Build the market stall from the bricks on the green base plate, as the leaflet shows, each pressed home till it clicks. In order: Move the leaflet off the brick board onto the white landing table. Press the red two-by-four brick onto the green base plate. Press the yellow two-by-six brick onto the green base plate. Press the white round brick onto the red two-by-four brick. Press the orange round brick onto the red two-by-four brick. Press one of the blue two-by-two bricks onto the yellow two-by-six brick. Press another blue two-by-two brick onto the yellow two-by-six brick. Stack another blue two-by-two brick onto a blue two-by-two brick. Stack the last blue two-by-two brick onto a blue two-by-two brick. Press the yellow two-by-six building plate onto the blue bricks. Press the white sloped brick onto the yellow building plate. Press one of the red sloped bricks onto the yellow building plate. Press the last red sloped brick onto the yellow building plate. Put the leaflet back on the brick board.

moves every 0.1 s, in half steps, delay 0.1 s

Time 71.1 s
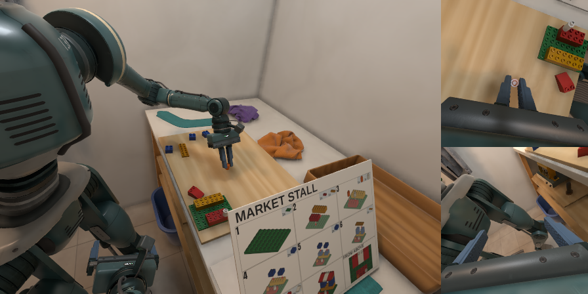C534 R446628324457542580589535530110e414593232 L512622394520590462412500452014e434578449

L474496395500540500500
L474496398499538501500
L474496398499538501500
L475496399500538500500
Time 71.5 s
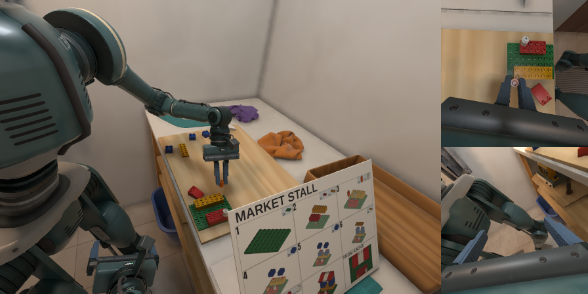C534 R446628324457542580589535530110e414593232 L506621371508590458402500481014e443584439

L476496405500536500500
L479496416500532500500
L484496437500524500500
L490498464500514500500
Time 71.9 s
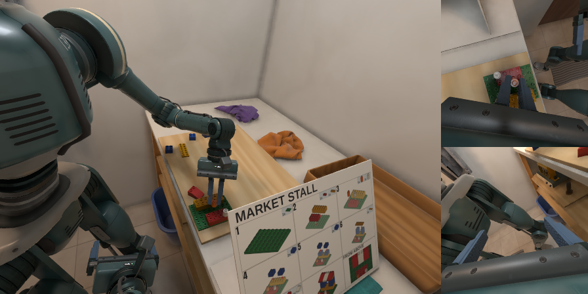C534 R446628324457542580589535530110e414593232 L501620351496590458400500508014e453588427

hold
L500500500
hold
L500502500
L501512499497500500500
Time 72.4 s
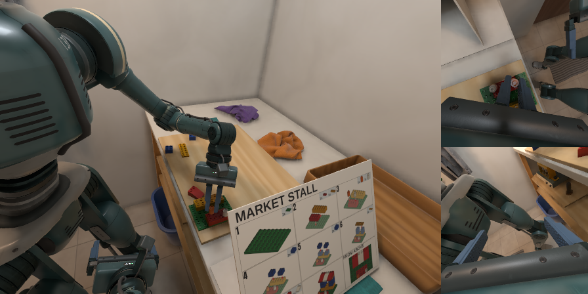C534 R446628324457542580589535530110e414593232 L500620346493590458401500515014e455589424

L500524497
L499526499
L500522500
L500512500
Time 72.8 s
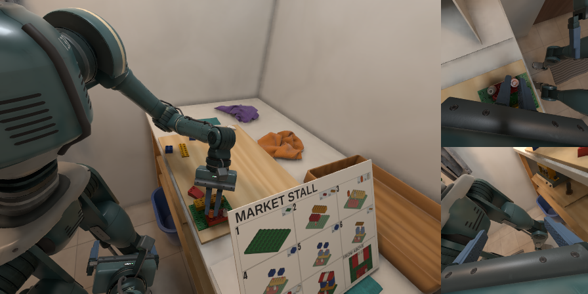C534 R446628324457542580589535530110e414593232 L499624346493590457401500515014e454590423

hold
hold
hold
L500502500
L500506500503500500500
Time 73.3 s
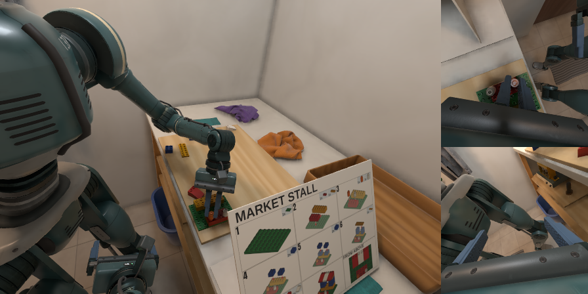C534 R446628324457542580589535530110e414593232 L499625346493590457401500515014e453590423

L503506500
L504504501
L499502501
L494500500
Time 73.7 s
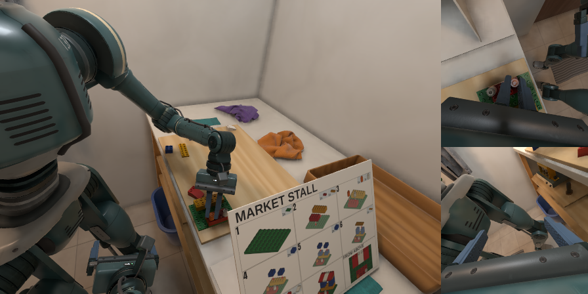C534 R446628324457542580589535530110e414593232 L500626346493590458401499515014e454590423

L496500496
L500500494
L503500497
L501500501
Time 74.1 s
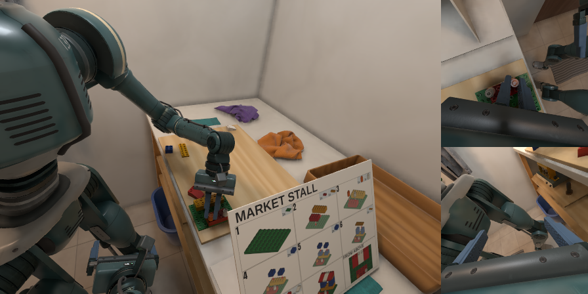C534 R446628324457542580589535530110e414593232 L499626345493590458401500515014e453591423

L500504503
L500510503
L500514503
L499518501
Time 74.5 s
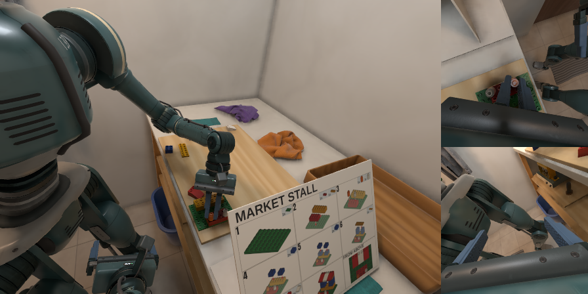C534 R446628324457542580589535530110e414593232 L500627345493590457401500515014e453591423

L499524501
L499528501
L501502501500500500500
L500502500501500501500
hold
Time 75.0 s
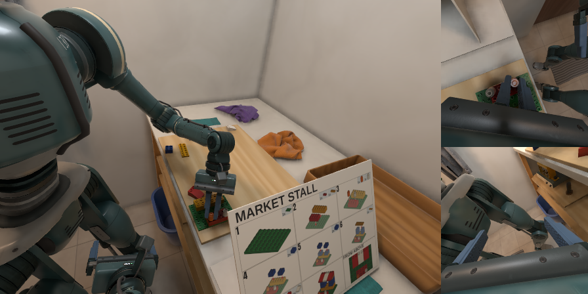C534 R446628324457542580589535530110e414593232 L500627345493590456401500515014e453591423

hold
hold
hold
L499506501
L499512501503500500500
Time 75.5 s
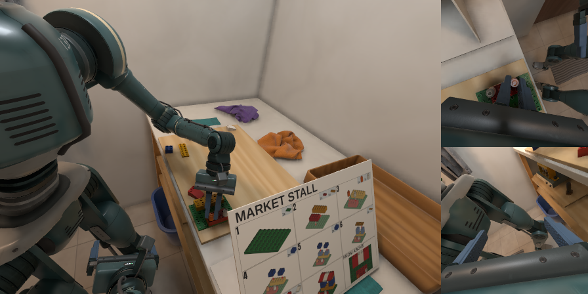C534 R446628324457542580589535530110e414593232 L500627345493590457401500515014e453591423

L499516501
L499522501
L499526501
L499530501
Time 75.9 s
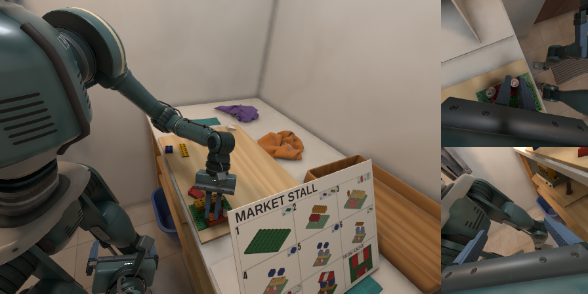C534 R446628324457542580589535530110e414593232 L500627345494590457401500515014e453591423

hold
L499530501503498500500
hold
L499528501501500501500
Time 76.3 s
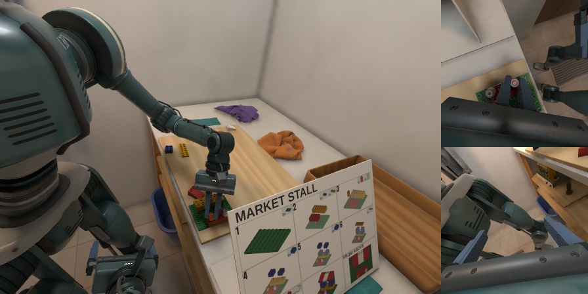C534 R446628324457542580589535530110e414593232 L500627345494590456401501514014e453591423

L499528501503500506500
hold
L499528501507500501500
L499526501504500498500
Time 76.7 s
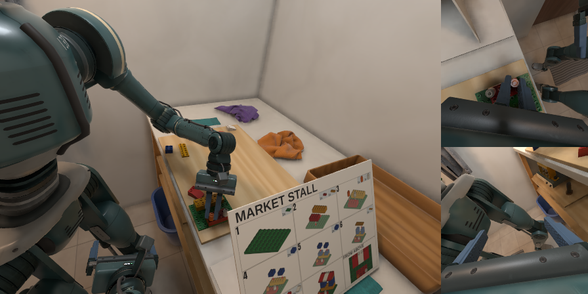C534 R446628324457542580589535530110e414593232 L500627345492589456401499515014e453591423

L499520501504500498500
L499516501
L499514501
hold
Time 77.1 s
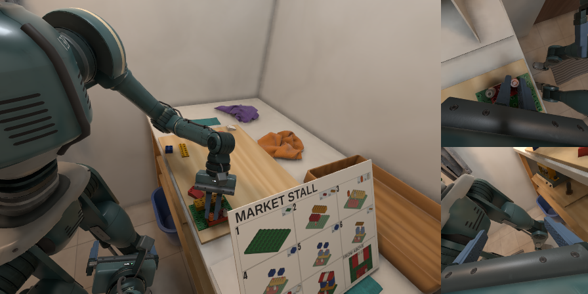C534 R446628324457542580589535530110e414593232 L500627345493590457401500515014e453591423

hold
L499510501
L499508501
L499506501
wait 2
L499512501
L499516501
L499522501
L499528501
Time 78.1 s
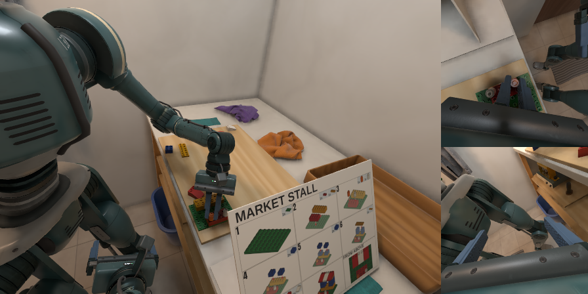C534 R446628324457542580589535530110e414593232 L500627345494590457401500515014e453591423

L499532501504498501500
L499536501507498501500
L499536501506500500500
L497536503501500499500
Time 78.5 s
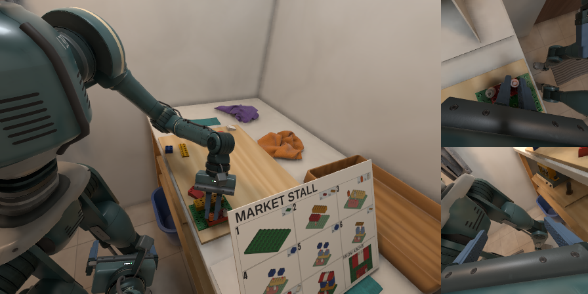C534 R446628324457542580589535530110e414593232 L500627345494590457401500515014e453591423

L497534503501500501500
L499534501502500504500
L499534501504500504500
L499534501507498504500
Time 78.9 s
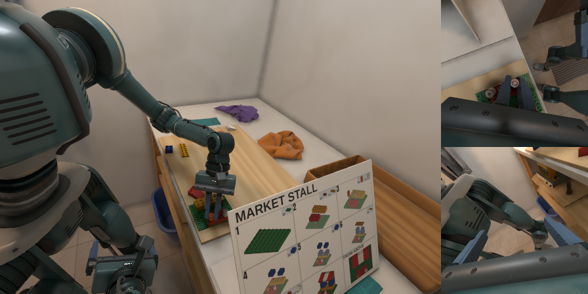C534 R446628324457542580589535530110e414593232 L500627345494589455401501515014e452591423

hold
L499534501506498500500
L497528503
L497522503
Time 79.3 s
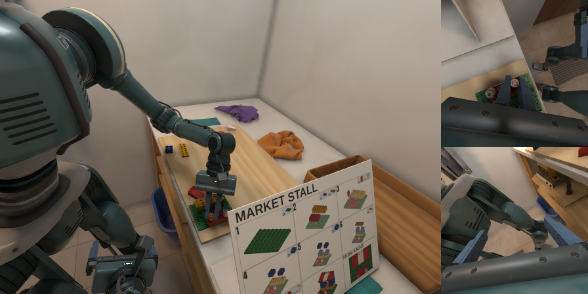C534 R446628324457542580589535530110e414593232 L500627345493589456401500515014e453591423

hold
hold
L499514501
L499508501
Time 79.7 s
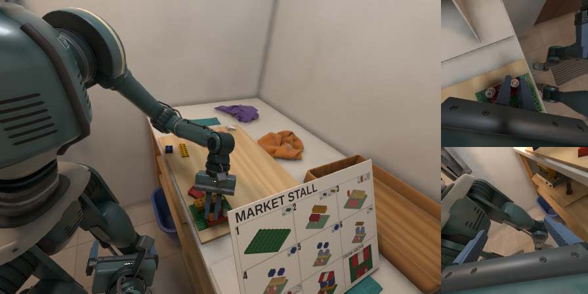C534 R446628324457542580589535530110e414593232 L500627345494590456401500514014e452591423

L499506501
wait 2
L499512501
L499518501
L497524503
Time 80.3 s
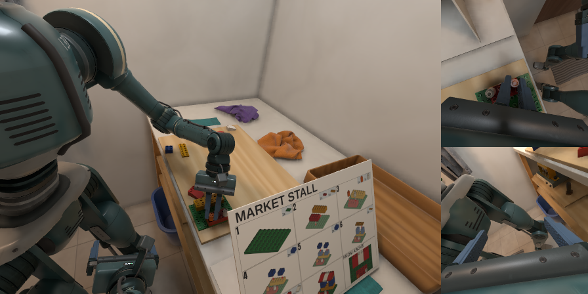C534 R446628324457542580589535530110e414593232 L500627345494590457401500514014e453591422

L497530503
L497536503504500501500
L497540503507500501500
L497542503506500500500
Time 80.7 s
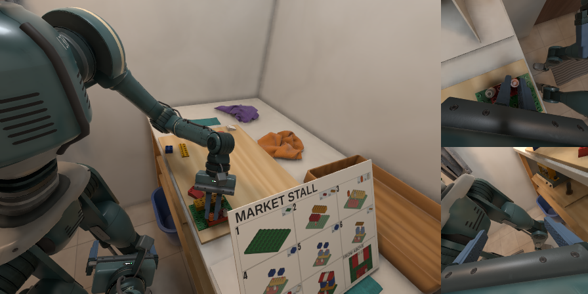C534 R446628324457542580589535530110e414593232 L500627345494589456401500514014e452591423

hold
L499540504503500503500
hold
L500540503504498504500
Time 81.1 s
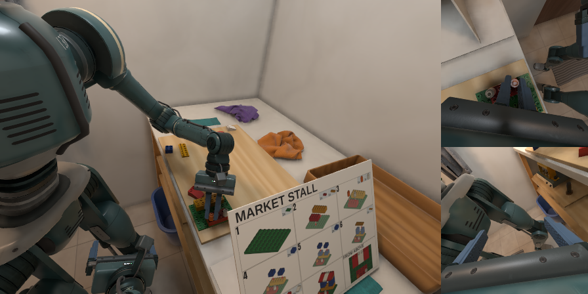C534 R446628324457542580589535530110e414593232 L500627345494589455401501515014e452591423

L500540503507498504500
hold
L497538503507498498500
L497532503
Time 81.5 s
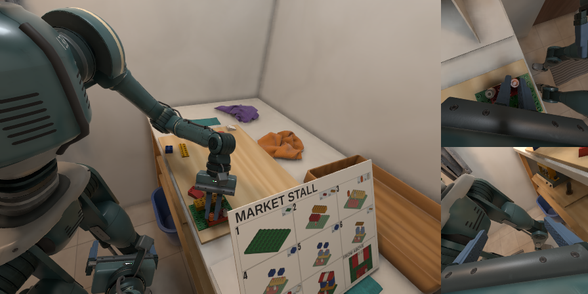C534 R446628324457542580589535530110e414593232 L500627345492589455401499515014e453591422

L497526503
L497524503506500503500
hold
hold
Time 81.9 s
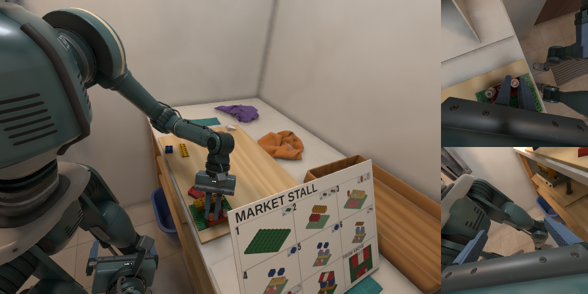C534 R446628324457542580589535530110e414593232 L500627345494590456401500514014e452591423

L499518501
L499510501
hold
hold
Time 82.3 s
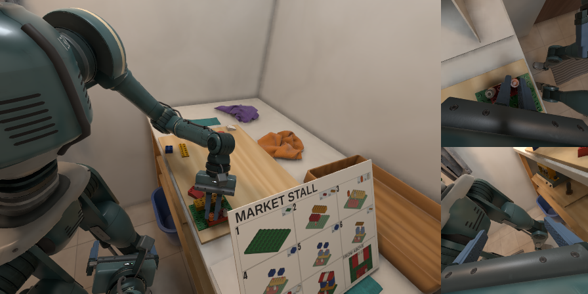C534 R446628324457542580589535530110e414593232 L500627345493590457401500514014e453591422

hold
L499516501
L499522501
L497528503
L499534504
L497540503
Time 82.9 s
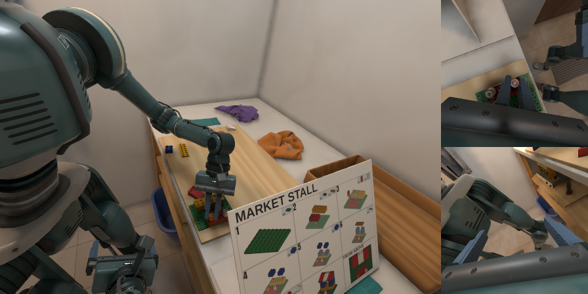C534 R446628324457542580589535530110e414593232 L500627345494590456401500515014e452591422

L497544503507500501500
L497544503508500500500
L497544503506498500500
L499544504501498501500
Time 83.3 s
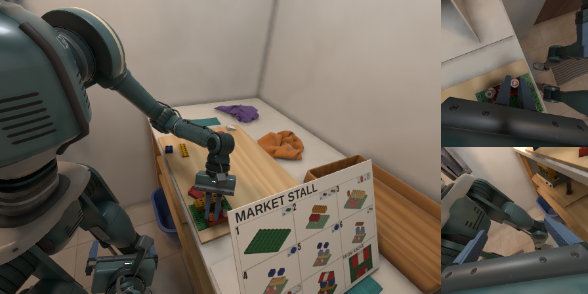C534 R446628324457542580589535530110e414593232 L500628345494590456401501515014e452591423

L499544504502498504500
L499544504506500505500
L497542503510500504500
hold
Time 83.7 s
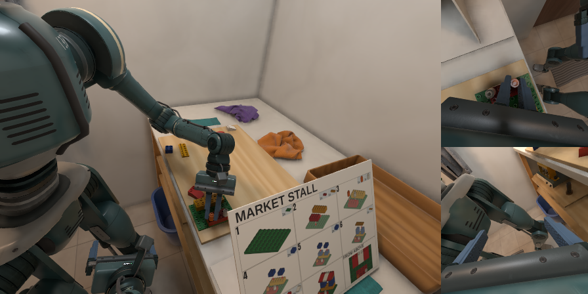C534 R446628324457542580589535530110e414593232 L500628345493589454401500515014e452591423

hold
L497534503506498500500
L497526503
hold
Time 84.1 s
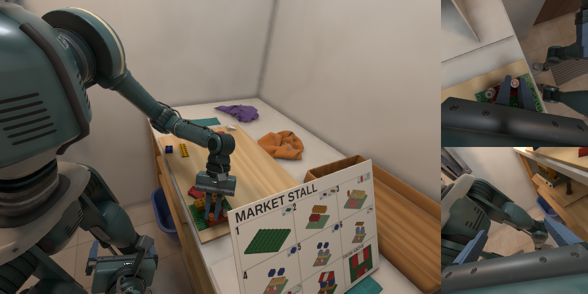C534 R446628324457542580589535530110e414593232 L500628345494589455401500515014e452592423

hold
L497516503
L497510503
L497508503
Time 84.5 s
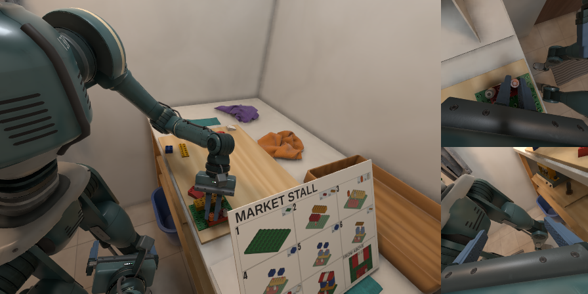C534 R446628324457542580589535530110e414593232 L500628345494590456401500514014e452592422

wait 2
L499506501
L499504501
L499502501
L499498501
hold
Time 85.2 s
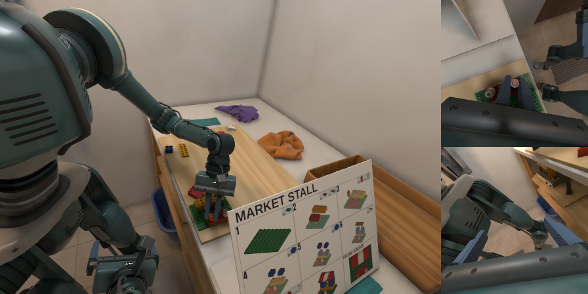C534 R446628324457542580589535530110e414593232 L500628345494590457401500514014e452592422

hold
hold
L501502501
L500502503
hold
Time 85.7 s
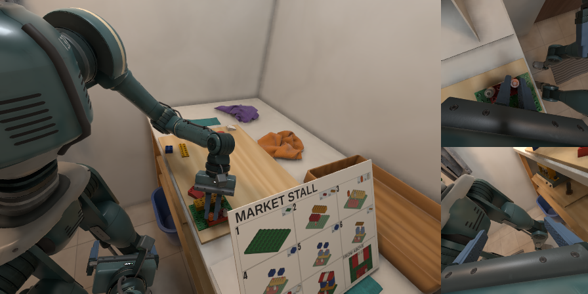C534 R446628324457542580589535530110e414593232 L500628345493590458401499514014e453591422

hold
hold
L499502499
hold
hold
L500502500
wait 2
L500502500500500500510
L500502500500500500508
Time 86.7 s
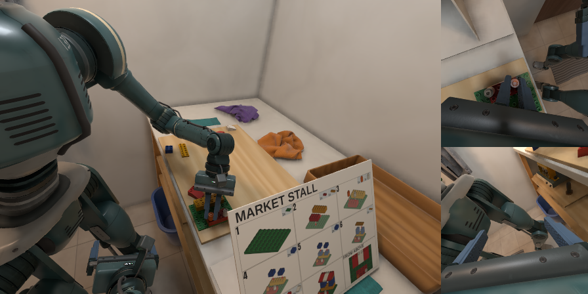C534 R446628324457542580589535530110e414593232 L499628345493590457401500514014e452592422

hold
hold
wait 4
L500498500
L500496500
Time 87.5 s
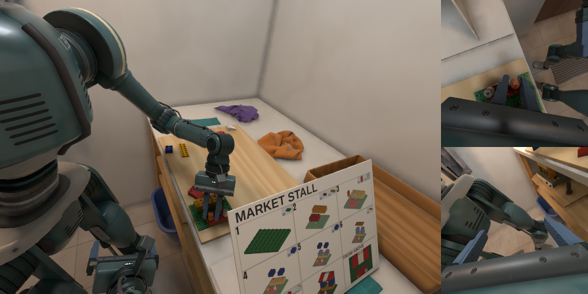C534 R446628324457542580589535530110e414593232 L499628345493590457401500514022e452592422

L500492500e507494504
L500490500
L500492500
hold
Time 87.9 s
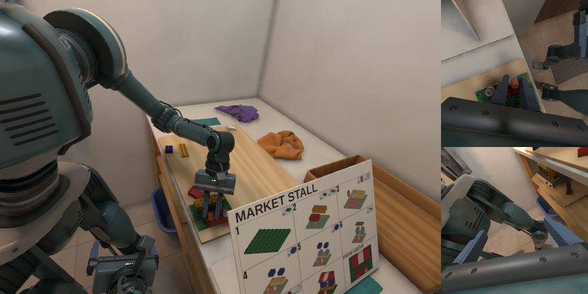C534 R446628324457542580589535530110e414593232 L499626345493590457401500514022e453591423

hold
hold
L501502499500500500477
hold
hold
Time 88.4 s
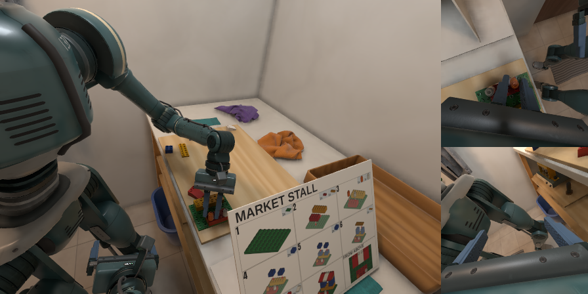C534 R446628324457542580589535530110e414593232 L499626345493590457401500514017e453591423

L500502500
hold
hold
L500500500506500500500
L500500500510500498500
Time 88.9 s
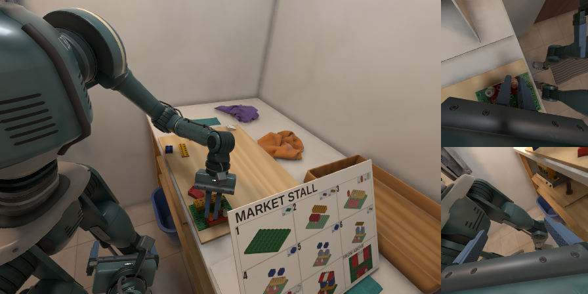C534 R446628324457542580589535530110e414593232 L499626345493590458401500514014e453591423

L500502497514500497500
L500502497517500496500
L500502497517500499500
L500502497514500499500
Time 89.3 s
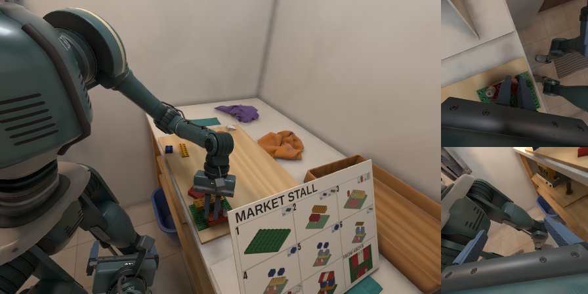C534 R446628324457542580589535530110e414593232 L499626345496595468401500514014e456590421

L499500499
hold
L500500500500500500500
hold
L500502500
L500506500
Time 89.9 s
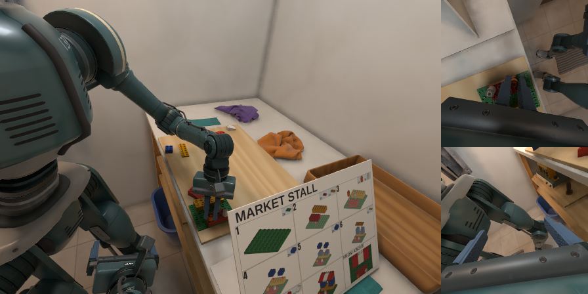C534 R446628324457542580589535530110e414593232 L499627345496596473401500514014e458590418

L500510500
L500514500
L500516500
L500520500
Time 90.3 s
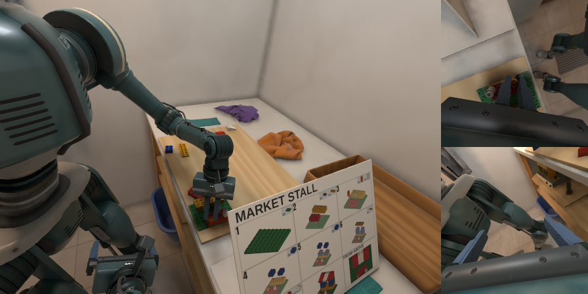C534 R446628324457542580589535530110e414593232 L499627345496596473401500514014e458590418

L500524500
L500530500
L501502501
hold
L501500499
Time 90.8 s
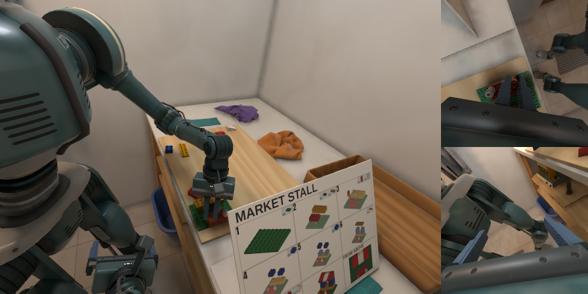C534 R446628324457542580589535530110e414593232 L499627345496596473401500514014e458590419

hold
hold
hold
L500500500500500500536
hold
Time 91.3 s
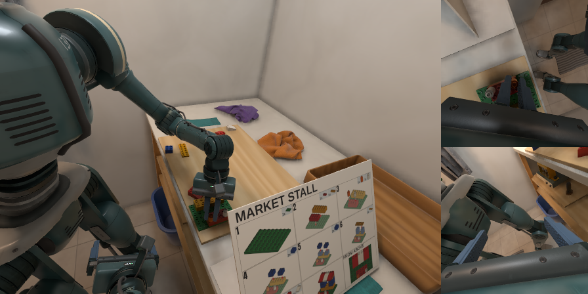C534 R446628324457542580589535530110e414593232 L499627345496596473401500514014e458590418

hold
hold
hold
hold
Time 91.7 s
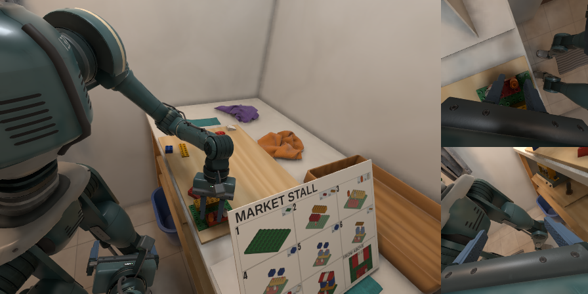C534 R446628324457542580589535530110e414593232 L499627345496596473401500514041e458590418

hold
hold
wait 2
L497488503500504500500
L496462510500508500500
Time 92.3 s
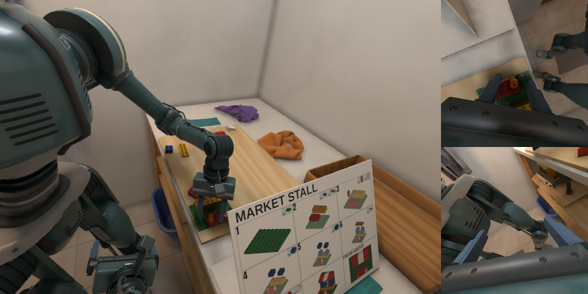C534 R446628324457542580589535530110e414593232 L499627345496596473401500515050e458590418

L492454533500524500500
L481472572499552501500
L471494600497572503500
L468502609497576503500
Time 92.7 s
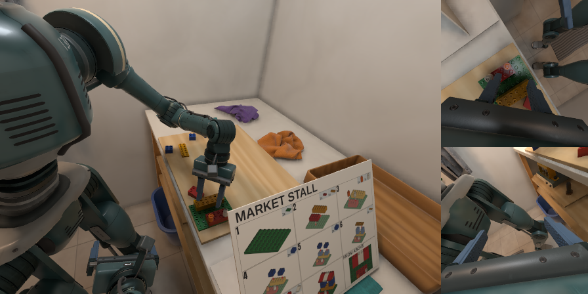C534 R446628324457542580589535530110e414593232 L496620356488596475409499542050e459586425

L468504612499578501500
L470504610499580501500
L470504610500580503500
L471504615500580503500
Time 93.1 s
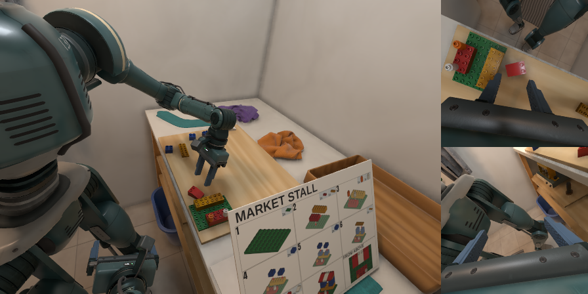C534 R446628324457542580589535530110e414593232 L490621377475595483442499581050e453577441

L471502615500580503500
L471502615500580503500
L474504614502582504500
L476504616503580503500
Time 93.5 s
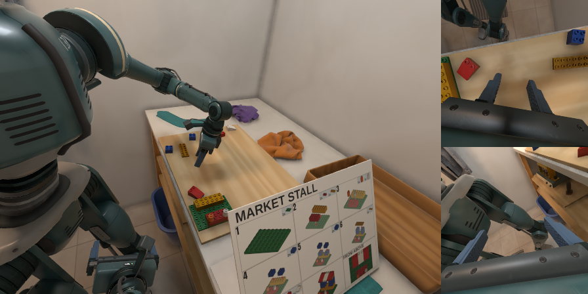C534 R446628324457542580589535530110e414593232 L483621406467594503506499600050e447565453

L476504613503580503500
L477502614503580503500
L479502616504580501500
L478502613504580501500
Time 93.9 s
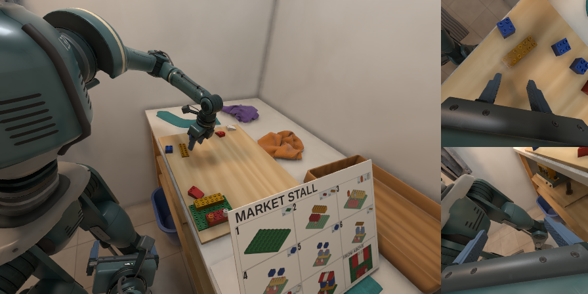C534 R446628324457542580589535530110e414593232 L478622431472593523561499579050e438552462

L480502611506580503500
L482502608506576503500
L485502597503570503500
L487500583503560503500
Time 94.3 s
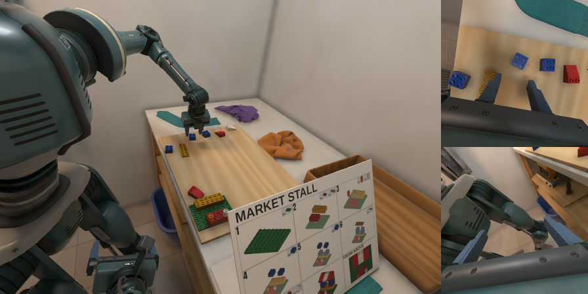C534 R446628324457542580589535530110e414593232 L473623456489592537595499532050e427533468

L491500557503544503500
L496500526
L500500506500504500500
hold
